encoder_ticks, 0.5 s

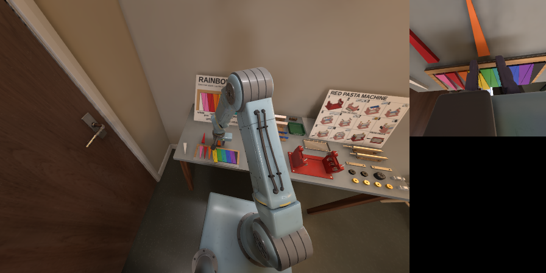R joints -30 46 -2 111 -3 27 13, 484 225 34, 0 0 -100, 8 -100 0, 29. Torso joints 526. Camera 12 200 724, 58 13 -80, 22 -98 0
1709,2574,2022,3310,2012,2351,2200,29,526

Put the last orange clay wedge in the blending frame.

1712,2600,2025,3310,2021,2321,2206,29,526
